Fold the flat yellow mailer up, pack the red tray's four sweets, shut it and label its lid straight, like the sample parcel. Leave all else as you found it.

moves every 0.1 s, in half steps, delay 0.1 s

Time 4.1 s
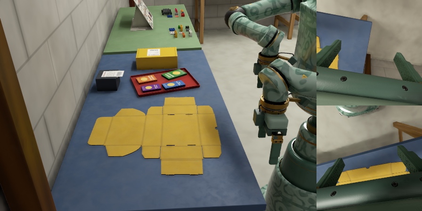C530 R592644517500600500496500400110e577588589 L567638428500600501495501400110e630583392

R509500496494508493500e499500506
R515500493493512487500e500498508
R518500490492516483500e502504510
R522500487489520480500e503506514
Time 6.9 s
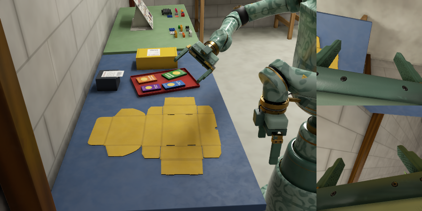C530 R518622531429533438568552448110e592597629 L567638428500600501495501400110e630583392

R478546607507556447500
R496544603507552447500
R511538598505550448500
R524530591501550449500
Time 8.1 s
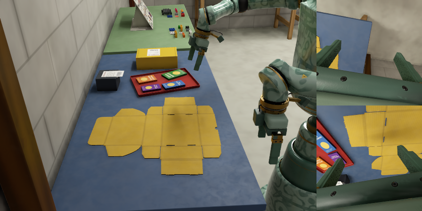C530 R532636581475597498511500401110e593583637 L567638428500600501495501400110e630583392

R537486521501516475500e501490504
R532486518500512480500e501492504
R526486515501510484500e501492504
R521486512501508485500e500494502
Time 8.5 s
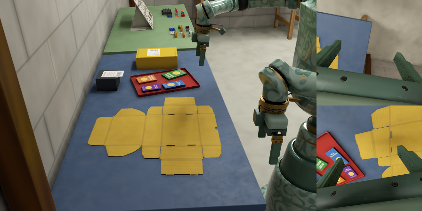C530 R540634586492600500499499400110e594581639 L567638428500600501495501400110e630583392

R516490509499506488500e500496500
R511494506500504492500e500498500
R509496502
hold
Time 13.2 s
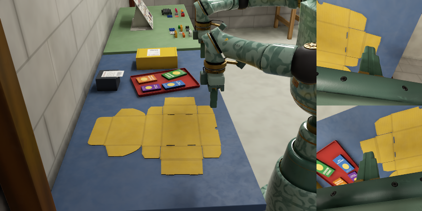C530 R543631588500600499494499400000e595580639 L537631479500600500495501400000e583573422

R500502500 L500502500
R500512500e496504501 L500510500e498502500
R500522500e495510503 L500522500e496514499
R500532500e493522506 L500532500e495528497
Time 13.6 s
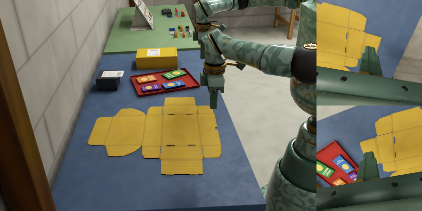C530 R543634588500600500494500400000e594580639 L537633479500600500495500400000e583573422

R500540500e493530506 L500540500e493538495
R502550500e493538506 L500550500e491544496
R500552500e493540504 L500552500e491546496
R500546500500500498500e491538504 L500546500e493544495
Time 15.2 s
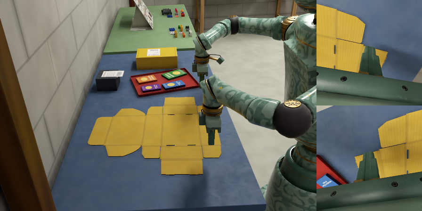C530 R543671588501600500494500400000e588612645 L537671479500600500495500400000e576608418

R502538500e490538508 L502540500e489540494
R500540500e490538508 L500538500e489540494
R500532500e490534508 L502532500e489538494
R502522500500500502500e491528508 L502522500e489532494
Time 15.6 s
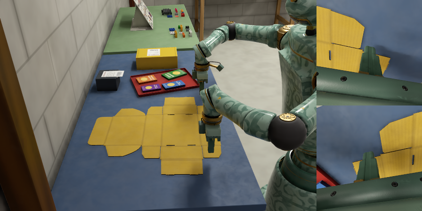C530 R543679588501600500494500400000e586620646 L537679479500600500495500400000e574617416

R502512500e495514505 L502510502
R502502502
hold
L502502500
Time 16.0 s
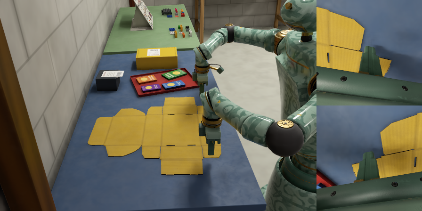C530 R543681588500600500494500400000e584623648 L537681479500600501495501400000e572621415

hold
hold
R506526489 L507524496498502500500
R510550479 L511548494
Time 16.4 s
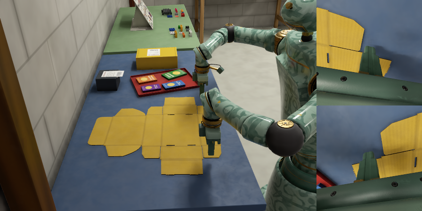C530 R543682588500600500494500400000e584623648 L537682479500600500495500400000e572621415

R507550484 L507550496
R505534493500498502500 L504534499500500502500
R504518499 L504516499
hold
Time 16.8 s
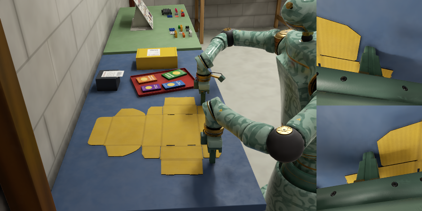C530 R544690585499600500495500400000e583628646 L538690478499600500494500400000e573625415

hold
R504508491 L504508507
R505506485 L505504515
R505504476 L505504523
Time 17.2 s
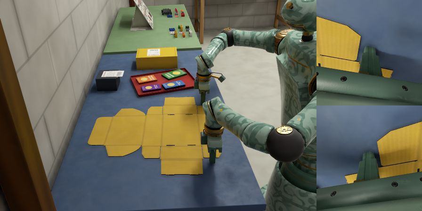C530 R544690584499600501495501400000e583628646 L539690478499600499494499400000e573625415

R501504477 L503504522
R501500484 L501500512
R500494492 L499494506
R501482494 L500482508
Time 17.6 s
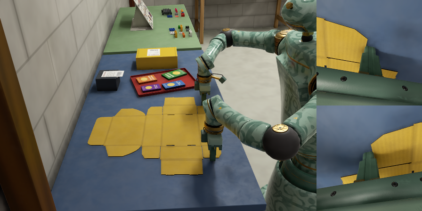C530 R544690582500600501495501400000e581628644 L539690481500600499494499400000e571625417

R502468491 L502468510
R501464487 L503464514
R501466484 L503464516
R500468480 L502468520
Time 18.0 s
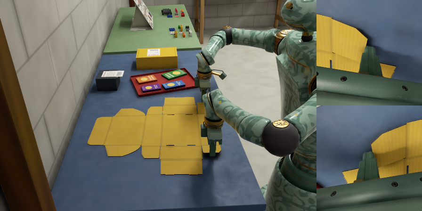C530 R544684581500600501495501400000e580625644 L539684482499600499494499400000e571622417

R502472479 L502474520
R503486493 L501486506
R502502510 L500500492
R503520522 L500520480
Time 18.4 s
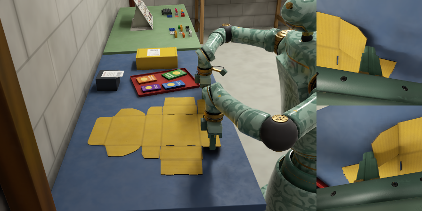C530 R544680579500600501495501400000e579621642 L539680483500600499494499400000e570619419

R504534526 L500536473
R502542518 L500542480
R500540508 L500540492
R501524504 L502524498
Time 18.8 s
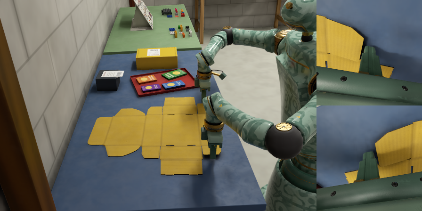C530 R544688583500600500495500400000e582626645 L539687479500600500494500400000e572623416

hold
hold
hold
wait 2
R502498498
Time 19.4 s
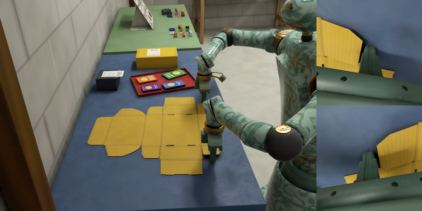C530 R545690584500600500495500400000e583627645 L539689479500600500494500400000e572625416

hold
hold
hold
R497500488500502500500 L500500508
R495498478 L498498519
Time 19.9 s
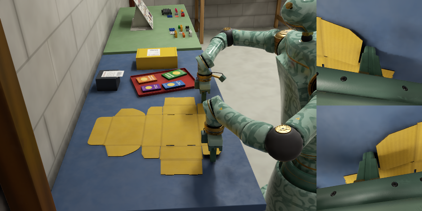C530 R545689583500600500495500400000e582627645 L539689479500600500494500400000e572625416

R498478480 L498478521
R500456482 L502456520
R500450473 L504450528
R499454466 L503454534
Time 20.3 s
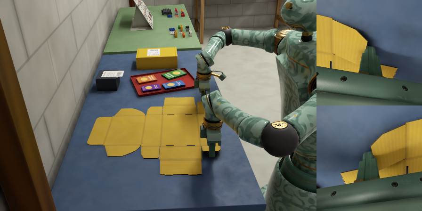C530 R544685579500600501494501400000e579624643 L539684483499600499494499400000e570622418

R497460458 L503460542
R498468451 L502468549
R498478445 L504478554
R497488441498500500500 L504488558502500500500
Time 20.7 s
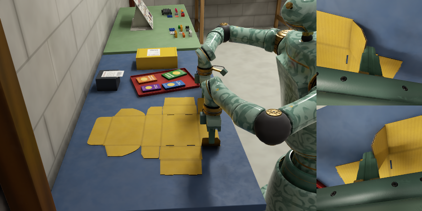C530 R543676571500600500494500400000e574619637 L539676491500600499494499400000e566616424

R496504435492500500500 L504504567508500500500
R495520429486500501500 L505520572512500499500
R496538435486500501500 L506538566514500499500
R499548447486500501500e489554478 L504548554516500499500
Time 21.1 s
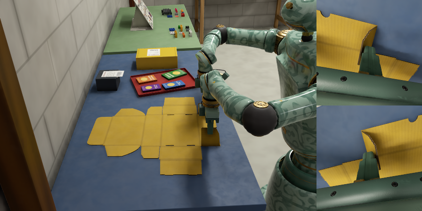C530 R543677557500600495494495400000e568620628 L540676505500600504494504400000e560617434

R499544466488500501500 L503544534512500499500
R500534482492500502500 L501534516508500500500
R501522494494500501500 L502522508
R502514498496500501500 L502514502504500501500
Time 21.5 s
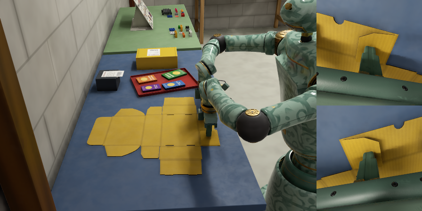C530 R542686548500599487494487401000e566629624 L540686514501599512494512401000e558626437

R500506500 L502508500
hold
hold
R502502500
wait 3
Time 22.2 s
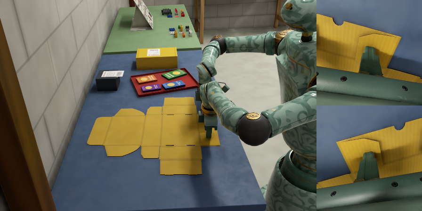C530 R542688548499599486494486401000e567631625 L540687514500599514494514401000e559627436

L500504500
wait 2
R502504500
R502498502 L502500498
R503476512506500499500 L499476488494500501500
R502450526512500499500 L498450472488500501500
R504438548514500499500 L500438451484500501500
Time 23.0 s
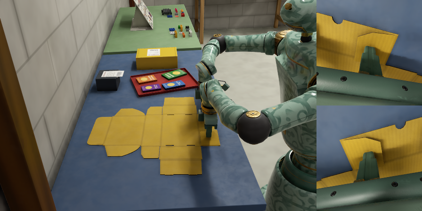C530 R542684550500599488494488401000e567629625 L540684512500599511494511401000e559626436

R507444570516500499500 L499444431484500501500
R506466587514500499500 L496466415485500499500
R499486590510500500500 L488488408489500498500
R463502574 L453502433
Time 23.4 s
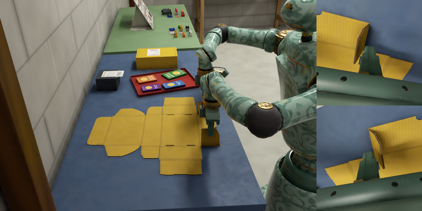C530 R543675566500600498494498400000e571618632 L539675496500600501494501400000e562615429

R420512548 L416512463
R399518536 L396518475
R399516532e479526468 L395516478
R401512534 L397512479
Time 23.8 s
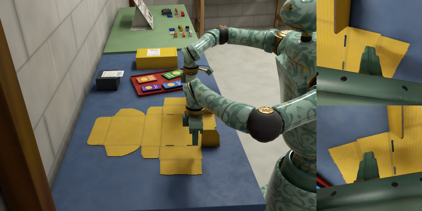C530 R526677576501600500494500400000e572620634 L521677488501600500494500400000e563618428

R401514534 L397514479
R397516533 L395516480
R400514530 L400516481
R418512526 L417512483
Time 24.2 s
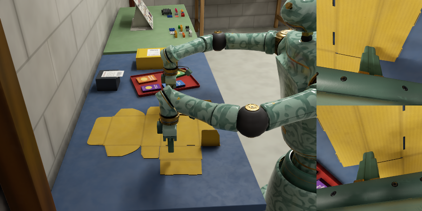C530 R504680583501600499494500400000e566625624 L498680483501600500494500400000e558622439

R435508522 L432510488
R441506519 L438508489
R456506514 L455506491
R480502504502500502500
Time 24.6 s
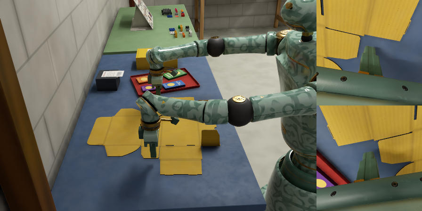C530 R489683588501600499494499400000e560626608 L483682480501600500494500400000e553624457

R496498501
L500498500
hold
hold
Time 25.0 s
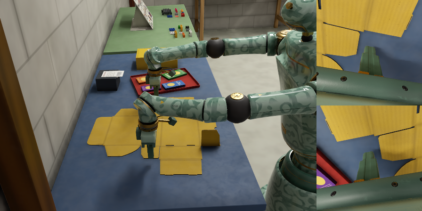C530 R488683588500600500494500400000e559626602 L482683480500600500494500400000e552625462

R497524495 L498524502
R496544491 L495546507
R495540487 L496542511
R497520486 L499518515
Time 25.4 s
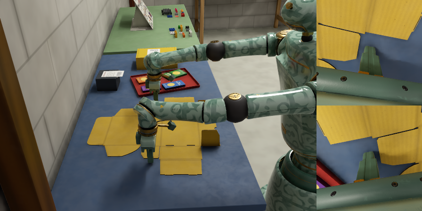C530 R487689587500600500494500400000e559628599 L481689481500600500494500400000e552627467

R500504482 L502508518
R501504484 L502506520
R499500488 L502504520
R498494492 L501498514
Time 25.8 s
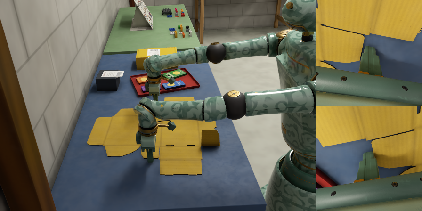C530 R487690585500600501494501400000e558629594 L481689483499600499494499400000e553628472

R499482494 L502484510
R501468494 L502470510
R501462487 L503462512
R501464485 L501462516
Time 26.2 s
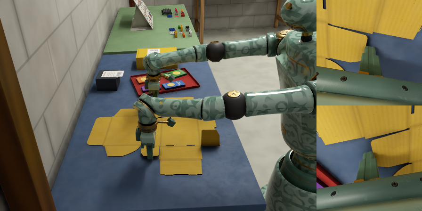C530 R487686584500600501494501400000e558627595 L481686485500600499494499400000e552627470

R500466482 L502466518
R500472482 L502474518
R501484494 L501484506
R502500510 L500498492
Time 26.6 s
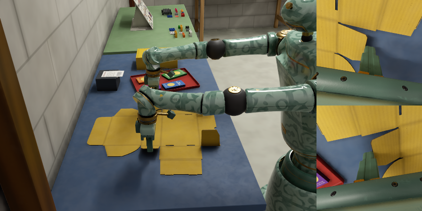C530 R487680581500600501494501400000e558624594 L481680487500600499494499400000e552623471

R503520524 L499518478
R504536526 L500534473
R502542518 L500542482
R502538508 L500540492
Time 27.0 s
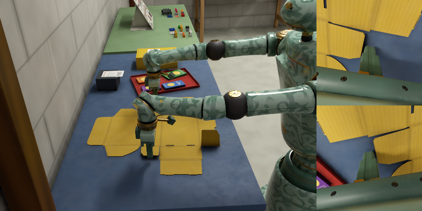C530 R487685586500600500494500400000e558626597 L481685482500600500494500400000e552625468

R502522502 L502522498
hold
hold
hold
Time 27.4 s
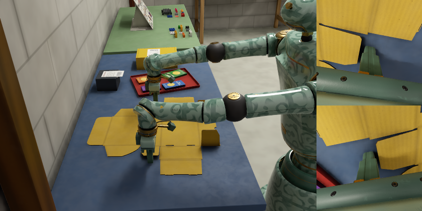C530 R487689586500600500494500400000e559629597 L481689482500600500494500400000e553628470

hold
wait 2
L502496502
hold
hold
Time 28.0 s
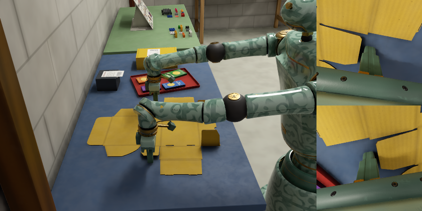C530 R487689586500600500494500400000e559629597 L481689482500600500494500400000e553628469

hold
R500500490 L502500510
R498498480 L502498520
R498476480 L502478520
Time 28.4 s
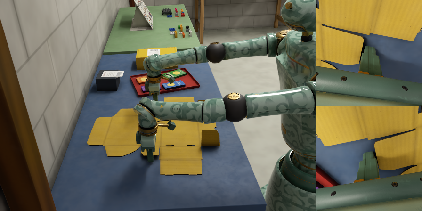C530 R487690585500600500494500400000e558629595 L481689483500600500494500400000e553628469

R498454482 L502454518
R500446473 L504446526
R501450465 L503450532
R499458457 L503458540
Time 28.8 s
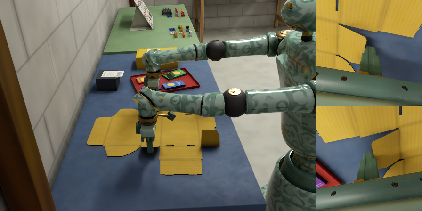C530 R486681580500600501494501400000e558625592 L481680488499600499494499400000e552624470

R500466453 L504466548
R501478457e502480442 L508476554e508482566
R501492477 L508488539e507490552
hold
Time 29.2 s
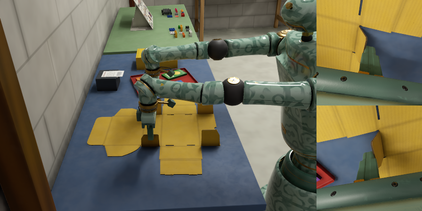C530 R486675571500600500494500400000e558620582 L482674498500600500494500400000e553620481

hold
L500500500
hold
hold
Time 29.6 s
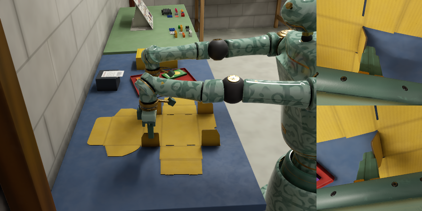C530 R486675571500600500494500400000e558620581 L483674499499600500494500400000e554619484

L502498500
R502498500e498504517 Le497502484
R506498499e496508540 L504498501 B502500500
R510498500e497510554 L508498500 B504500500
R513500501 L513498501 B506501500
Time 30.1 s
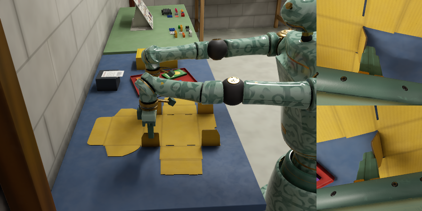C530 R486675571500600501494501400000e557621585 L483674499499600499494499400000e553620480

R517500502 L516498501 B508501500
R520498500 L520498500 B509501500
R523498501 L523500501 B511501500
R527498502 L527498500 B513501500
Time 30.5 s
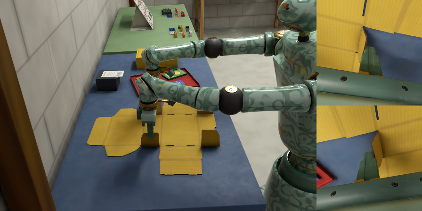C530 R486675571500600501494501400000e554623596 L483674499499600499494499400000e549622469

R529498502 L529498500 B514501500
R529500502 L529498502 B514502500
R531498500 L531498501e503494467 B515502500
R531498500 L531498501 B515501500
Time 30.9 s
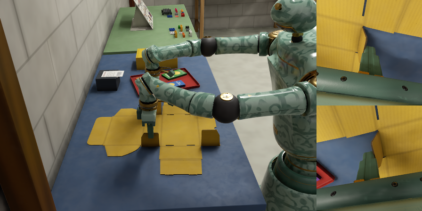C530 R486675571500600501494501400000e550624606 L483674499499600499494499400000e543623459

R531500501 L531498501 B515501500
R531500501 L529498504 B515502500
R529498500 L529498502 B514502500
R525498501 L525498501 B513501500
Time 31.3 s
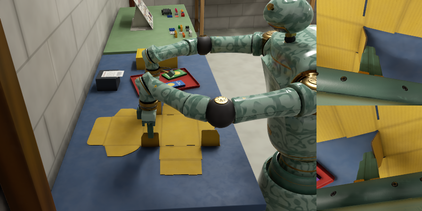C530 R486675571500600500494500400000e546625613 L482674499499600499494499400000e537622452

R525498503 L525498503 B512501500
R521498502 L521498502 B510501500
R518498498 L516498501 B508501500
R514498499 L515498501 B507501500
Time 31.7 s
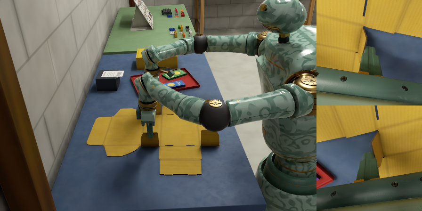C530 R486675571500600500494500400000e542625617 L482674499500600500494500400000e533622447

R511498502 L510498500 B505500500
R506498501 L506498499
hold
hold
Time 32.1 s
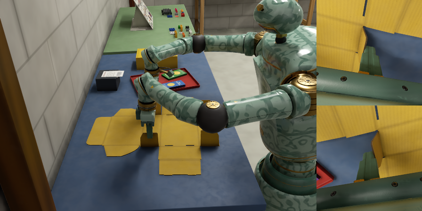C530 R485675571500600500494500400000e541625619 L482674499500600500494500400000e531622446

hold
hold
hold
R501494484 L500496508
R500492463498500500500 L498498521502500500500
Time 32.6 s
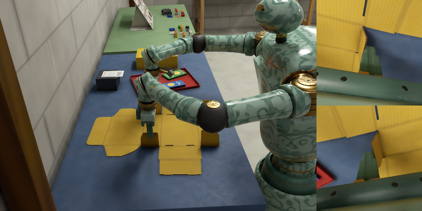C530 R486675571500600500494500400000e541625619 L482674499500600500494500400000e531622446

R497504441492500502500 L501508545508500500500
R495520429488500501500 L504522567512500499500
R498540433486500501500 L505538569514500499500
R498552445486500501500 L504550556514500499500
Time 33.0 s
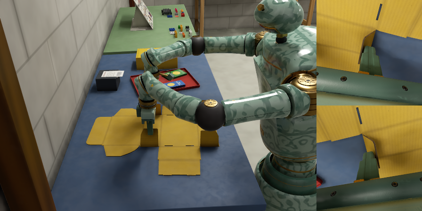C530 R485676560500600495494496400000e538626612 L482676508500600505494505400000e530624452

R499546466488500503500 L503546534510500500500
R501532484492500502500 L503534516508500500500
R503522493494500501500 L504522507506500501500
R501514496 L502514502
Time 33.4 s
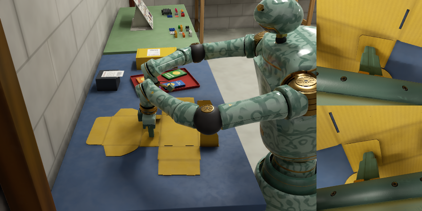C530 R485686551499599487494487401000e538633608 L483685517501599513494513401000e530631456

L500506502
L500502500
R502502500
hold
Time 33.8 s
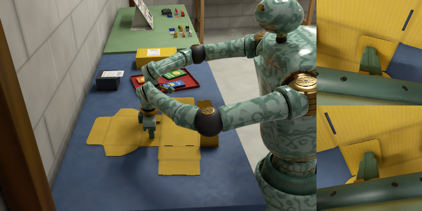C530 R485688551499599486494486401000e538634608 L483687517501599514494514401000e530632455

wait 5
L502504500
hold
R500498502 L502500498
R501476514506500499500 L499476486496500501500
R502448530510500500500 L498450470490500500500
R507436550514500499500 L499436449484500501500
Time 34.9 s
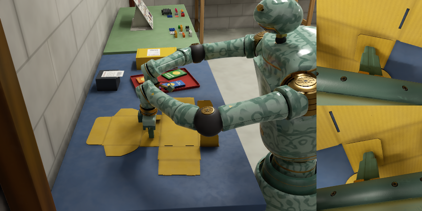C530 R484684553499599489494489401000e538633609 L482684515501599512494512401000e530631455

R507444570516500499500 L499442431482500502500
R506464587514500499500 L495464413486500501500
R500488592510500500500 L488490408492500502500
R465506575505500513500 L456508430497500513500
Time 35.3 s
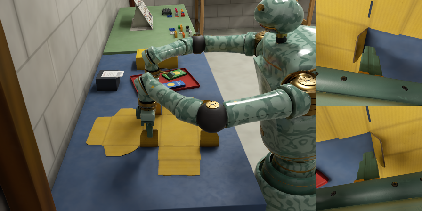C530 R485674569499600499494499400000e540625617 L481674499499600501494501400000e531622447

R427518551504500528500 L421518458500500527500
R407524543503500534500 L404522472501500534500
R404522539504500536500 L402522474502500536500
R404520539504500538500 L400520473502500536500
